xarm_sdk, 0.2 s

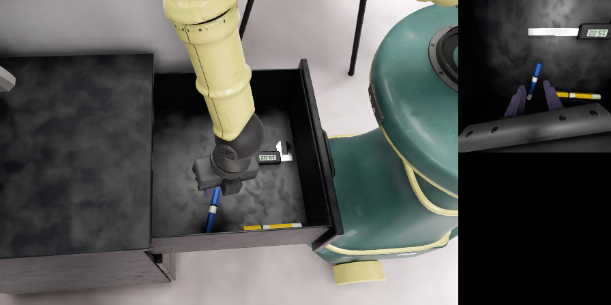R 426 54 103, 12 1 -99, -97 -22 -12, 36. Camera 458 307 803, -8 -43 -90, -100 8 5
arm.set_servo_cartesian([426.1, 54.4, 103.5, -172.9, -0.9, -77.3])
arm.set_gripper_position(277)

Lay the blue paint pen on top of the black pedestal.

arm.set_servo_cartesian([428.4, 58.4, 93.1, -173.5, 4.8, -83.8])
